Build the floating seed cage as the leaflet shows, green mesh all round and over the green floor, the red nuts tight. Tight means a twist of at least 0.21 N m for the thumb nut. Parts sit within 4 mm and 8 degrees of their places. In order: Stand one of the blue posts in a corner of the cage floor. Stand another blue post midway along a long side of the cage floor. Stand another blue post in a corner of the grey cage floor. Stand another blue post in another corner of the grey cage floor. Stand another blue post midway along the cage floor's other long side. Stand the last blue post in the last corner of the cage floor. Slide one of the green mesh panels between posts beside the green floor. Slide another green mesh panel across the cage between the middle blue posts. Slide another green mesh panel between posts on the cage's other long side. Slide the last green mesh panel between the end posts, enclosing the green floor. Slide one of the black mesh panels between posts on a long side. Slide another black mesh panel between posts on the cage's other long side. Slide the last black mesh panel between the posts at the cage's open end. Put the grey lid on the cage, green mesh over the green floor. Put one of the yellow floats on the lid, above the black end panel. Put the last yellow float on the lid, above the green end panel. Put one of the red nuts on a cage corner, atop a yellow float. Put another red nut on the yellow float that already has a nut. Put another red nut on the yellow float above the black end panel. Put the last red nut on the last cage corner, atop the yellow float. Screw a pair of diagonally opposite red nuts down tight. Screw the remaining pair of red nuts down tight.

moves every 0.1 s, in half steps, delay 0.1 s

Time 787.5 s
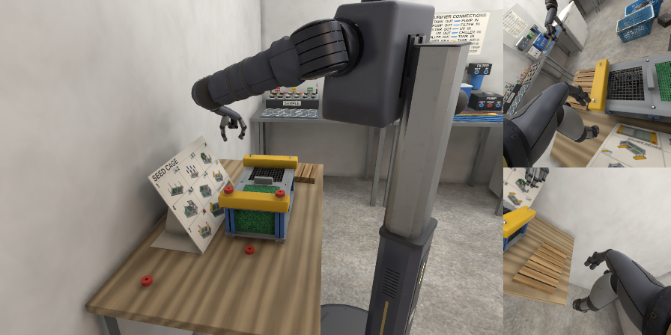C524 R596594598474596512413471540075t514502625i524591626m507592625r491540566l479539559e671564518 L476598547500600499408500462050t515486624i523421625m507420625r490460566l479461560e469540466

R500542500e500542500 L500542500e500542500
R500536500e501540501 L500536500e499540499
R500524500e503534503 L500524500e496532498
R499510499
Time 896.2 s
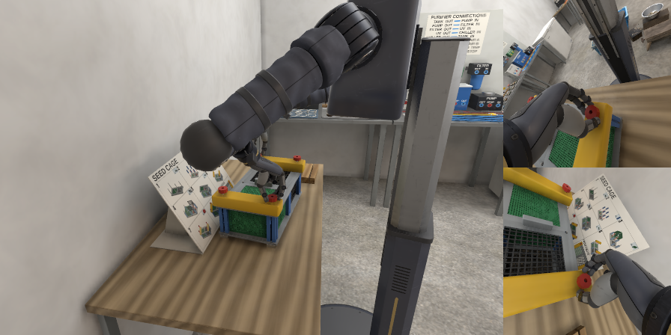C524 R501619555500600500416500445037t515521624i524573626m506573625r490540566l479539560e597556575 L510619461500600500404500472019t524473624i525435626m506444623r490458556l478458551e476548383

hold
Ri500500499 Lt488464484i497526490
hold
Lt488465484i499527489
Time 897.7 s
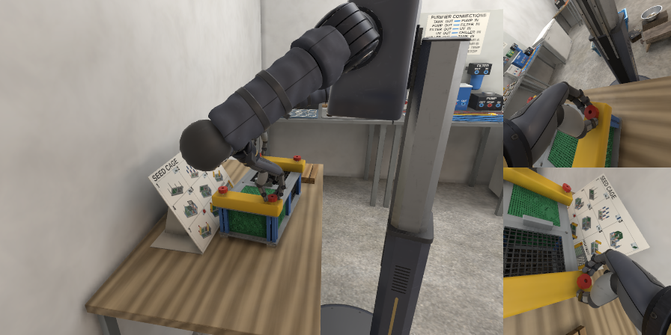C524 R501619554500600500416500445037t515521624i524573626m506573625r490540566l479539560e597556575 L510619461501600500404501472019t519472624i522434626m505442624r490457556l478458551e475548383

Ri500501500 L503500496501502502500t498494499i500504499m500502499
L503502494499498503500t500501500i499499500m500499500
L503502492498496501500t500502500i499497500m500497500
L503502494500486500500t499502499i499496500m500496500
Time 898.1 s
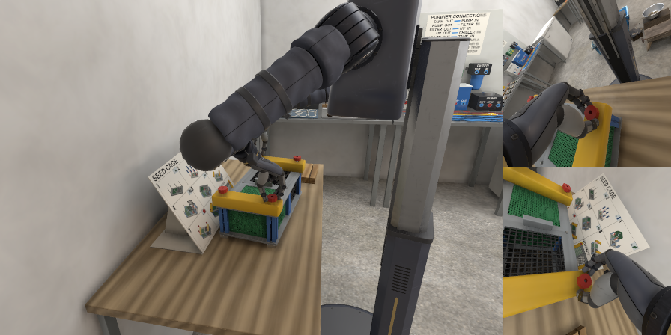C524 R501619555500600500416500445037t515521624i524573625m506573625r490540566l479539560e597556575 L510619461500600500405500470023t520475624i522433626m504441624r490457556l478458551e476548383

L502502495500458500500t499504499i500495500m500493500r500500501l500500501
L500502496500436500500t497506500i501492500m501487501r500501504l500501504
L501502497500426500500t497504501i502491500m501486501r500503505l500501503
L500502500500424500500t497501501i502493500m501493501r500502506l501502505
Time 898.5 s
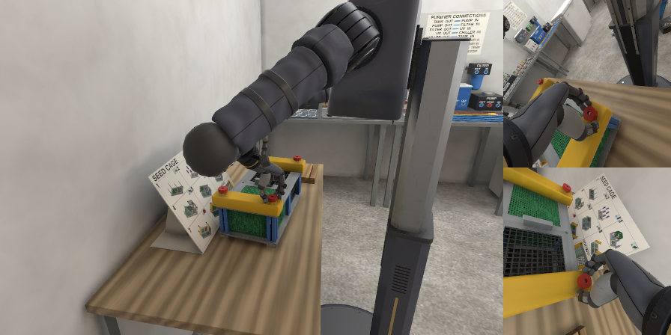C524 R501619554500600500416500445037t515521624i524573625m506573625r490540566l479539560e597556575 L510619460500600500421500439036t518480624i522428626m505430625r490458558l478459553e479548375

L501502502501424502500i502495499m501499500r500500504l500500503
L499502503501434502500t499498500r500500504l500500503
L501500502502462499500i501501500r500500502
L500498500t500495499i500500501m500502499r500500502l501501503
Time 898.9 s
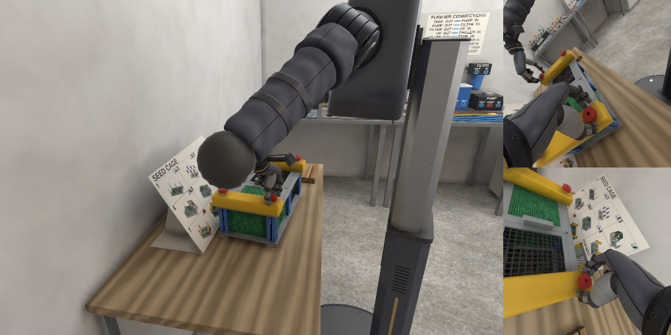C524 R501619554500600500416500445037t515521624i524573625m506573625r490540566l479539560e597556575 L511619460500600499460500408041t515480625i524423625m506426625r490460564l478460557e486548365

Ri500499500 Lt500488498i499505500m500505499r500500499l501501500
Lt501483496i498507499m500508498r500500497l501500498
Lt500503501i500502500m500499501r500500499l501500500
Lt499506501i500500501r500500502l500500502
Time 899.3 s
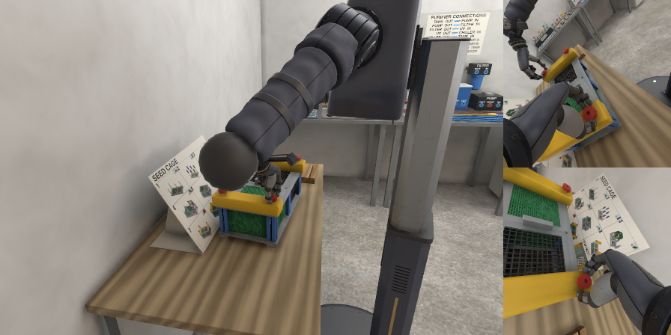C524 R501619554500600500416500445037t515521624i524573625m506573625r490540566l479539560e597556575 L510619460500600500462500408028t516473623i523428625m506432624r490460563l479460557e487549363

L502500504t499504501i500503501m500503501r500500503
Li500505500m500505500
Li500506500m500505500
Li500501500m500505500
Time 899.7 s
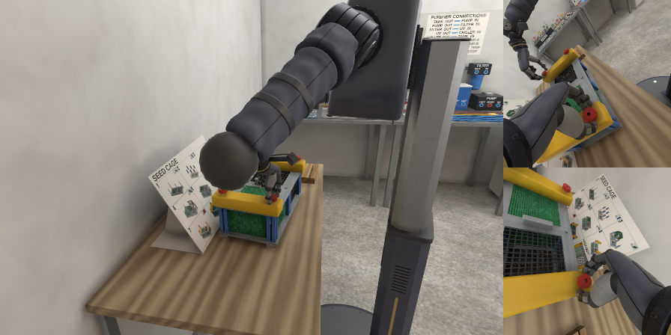C524 R501619555500600500416500445037t515521624i524573625m506573625r490540566l479539560e597556575 L511619460500600500461500408031t515478625i524431626m506433625r490460566l478461559e487549364

Lm500505500
Ri500501500 Lt500498500i500502500m500501500
Lt501482496i499510498m500508497r500500499l501500499
Lt503468489i498517495m499514493r500500497l501500497
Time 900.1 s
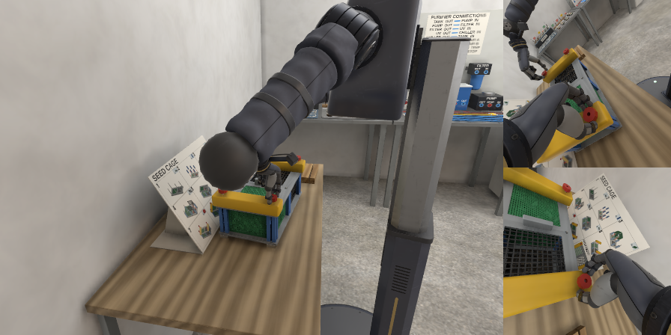C524 R501619555500600500416500445037t515521624i524573625m506573625r490540566l479539560e597556575 L511619460500600500461500408028t515477625i523433626m506436626r490460566l478461559e487549364

Lt504461483i498519492m499519490
Lt504463484i498519493r500500497l500500497
Lt504462484i497520493m500519491r500500497
Ll501500498
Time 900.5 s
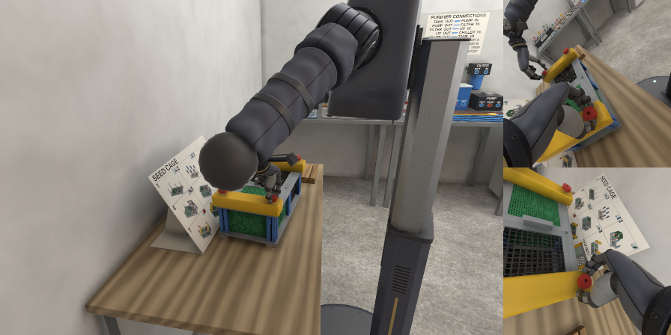C524 R501619554500600500416500445037t515521624i524573625m506573625r490540566l479539560e597556575 L510619460500600500461500408022t515473624i525436625m506437625r490460562l479460556e487549364

L501500502500506500500r500500497l501499498
L502500499500526500500
L502500499500544500500t503462483r500499497l500500498
L502502499500550500500
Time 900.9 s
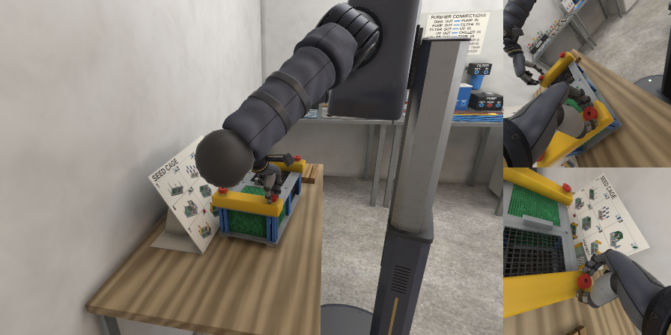C524 R501619554500600500416500445037t515521624i524573625m506573625r490540566l479539560e597556575 L510619460500600500450500413022t518474624i524436625m507437625r490460559l479460554e486548365

L502502499500550500500l500499498
L504502498498552501500
L503502496498552501500t494462483m498516492r499499499l500499499
L503502494499552498500t491462483i498520492
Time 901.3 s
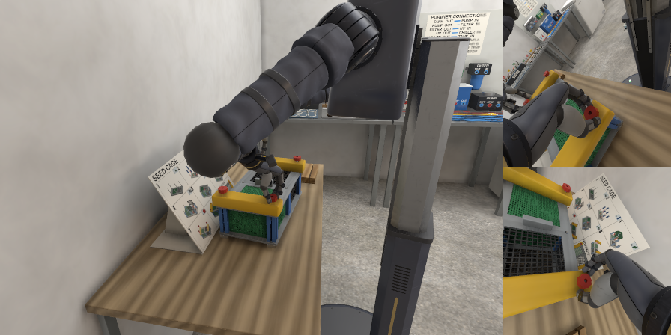C524 R501619555500600500416500445037t515521624i524573625m506573625r490540566l479539560e597556575 L510619461499600500422500438020t526473624i523436625m507440624r490459557l479459552e480547373

L503502494499546498500t488463483m499513493r500499499l500499499
L503502494498528501500t486464484i498521492r500499499
L502500495t483464484r500498499
hold
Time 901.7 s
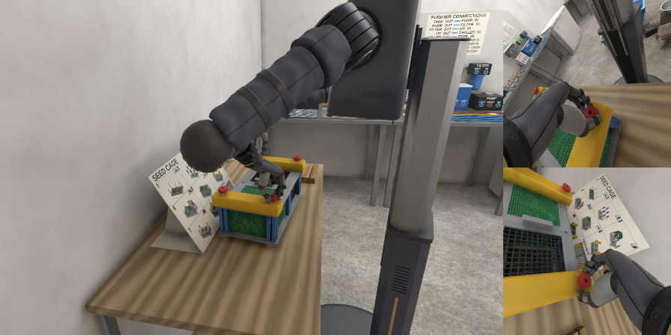C524 R501619555500600500416500445037t515521624i524573625m506573625r490540566l479539560e597556575 L510619461500600500409500459017t530471623i523436625m505443624r490458556l478458551e477548379

Lt481464483
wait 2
R502500499t500494500i500507500m500507500 L502500495t487475491i499514495m500507496
R502498499i500508499 Lt496494499i500503499m500502499
Ri500508499 L502498495t500501500i500499500m500499500
R501494497i500502500 L502494495t500502500i500498500m500498500
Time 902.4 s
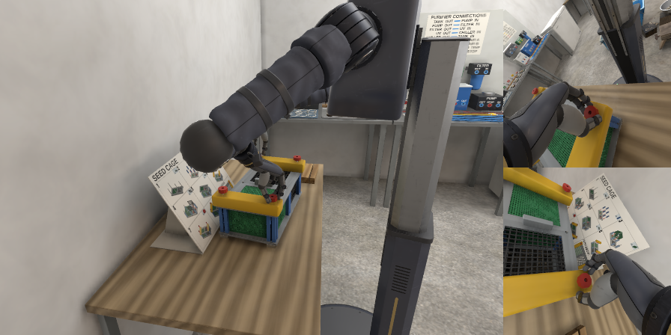C524 R501619555500600500416500445047t515516624i524578625m506578625r490540566l479539560e597555575 L510619461500600500409500459018t530471623i523435625m504442624r490457556l478458551e477548379

R505478497500496500500t500499500i500499501 L496480497500498500500t499503500i500497500m500497500
R512466494500488500500 L489466501500490500500t497505500i500495500m500493500r500501501l500500501
R526464489500478500500 L475464508500478500500t492513501i500486500m501483500r500502504l500502504
R539468484500468500500 L460468514500468500500t490511501i500489500m502483501r500501503l500501503
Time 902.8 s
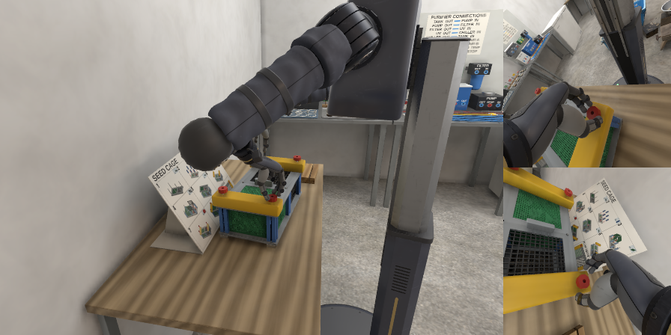C524 R502615554500600500419500442050t515515624i524580625m506580625r490540566l479539560e598554577 L509615461500600500410500457026t529475623i523431625m504437624r490457556l478458551e476546378

R545478483500464500500 L453476518500464500500t490507501i500494500m502489501r500502506l500501504
R551486480499462498500 L449486520500462500500t493502500r500501504e496484488
R552492480497462499500 L447492519498462501500r500500504l501502504
R552494480498462501500 L447494519501462502500t498500500r500500502
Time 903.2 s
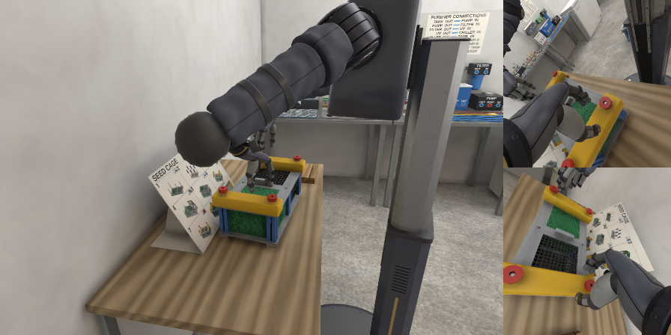C524 R512609550500600501436501423050t515514624i524580626m506580625r490540566l479539560e602549579 L500610464500600500424500435050t517486625i523420625m506421625r490460562l478459556e476542375

R552496480500462500500 L447496519501462502500r500500502l501501503
R554498479499462498500 L448496518500462500500r500500502
R554498479499462498500 L448496520500462500500r500500502
R554498479499462498500 L448498520501462502500
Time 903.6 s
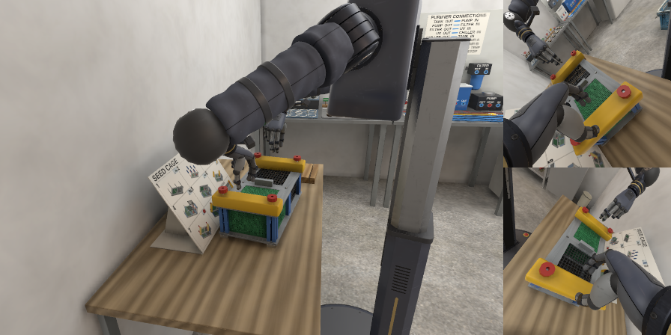C524 R524608546500600500461500408050t515514624i524580626m506580625r490540566l479539560e606546581 L488608468500600500446500416050t516486624i523420626m506421625r490459565l479461559e476541374

R552500480499464498500 L448500520501464502500
R552502480500466500500 L447502519500466500500
R547508482500474500500 L455506517500474500500
R540514486499484498500 L463512515501484502500
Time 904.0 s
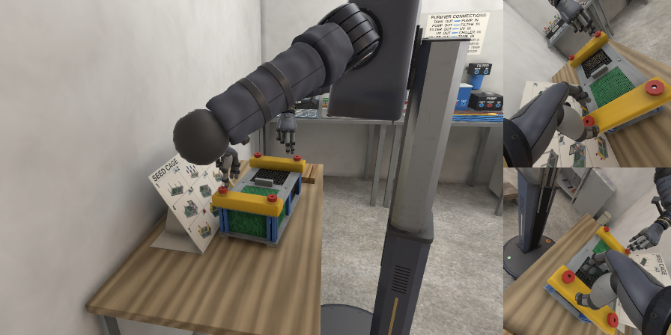C524 R535608541500600500488500401050t515514624i524580626m506580625r490540566l479539560e610544581 L476609473500600499472499404050t516486625i523420626m506421625r490459566l479461559e475542374

R522510491 L478510509
R507504496500498500500 L492504502500498500500
R500500500
hold
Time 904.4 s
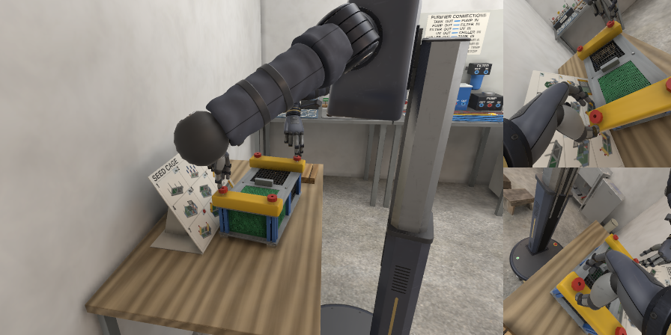C524 R541610539500600500496500400050t515514624i524580626m506580625r490540566l479539560e612543581 L471610475500600500479500402050t516486625i523420626m506421625r490459566l479461559e475543376

hold
hold
hold
R500514500t500504500i500496500m500496500 L500514500t499496500i500504500m500504500
R498530501t500505500i500495500 L500528500t499495500i500505500m500505500
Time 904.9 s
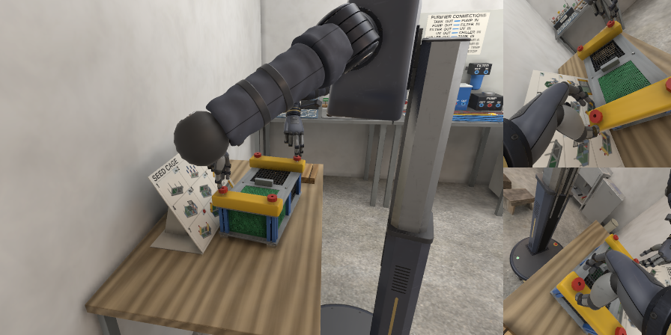C524 R541610539500600500496500400050t515515624i524579626m506580625r490540566l479539560e612543581 L471611475500600500479500402050t516486625i523421626m506421625r490459566l479461559e475543376

R498536501t500505500i500495500m500495500 L501534502i500505500m500505500
R500530500t500504500i500494500m500496500 L498532501t500496500i500505500m500505500
R500518500t500504500i500494500m500496500 L498518501t500496500i500505500m500505500
Rt500504500i500494500m500496500 L500506500t500496500i500505500m500505500
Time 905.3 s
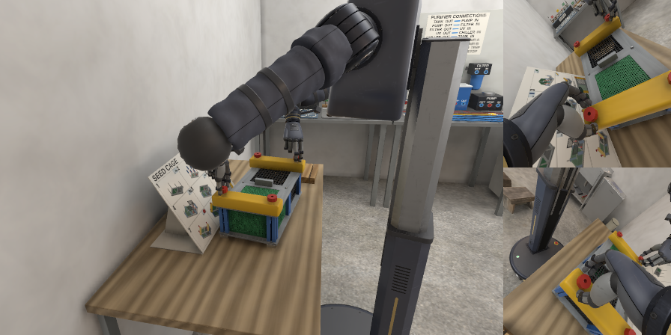C524 R541617539500600500496500400037t515520624i524572626m506573625r490540566l479539560e611546580 L471618475500600499479499402038t515480625i523427626m506427625r490459566l479461559e476546378

Rt500504500i500494500m500496500 Lt500495500i500505500m500505500
Rt500504500i500494500m500496500 Lt500495500i500506500m500505500
Rt500504500i500494500m500496500 Lt500495500i500506500m500505500
Rt500501500i500499499m500496500 Lt500500499i500506500m500505500
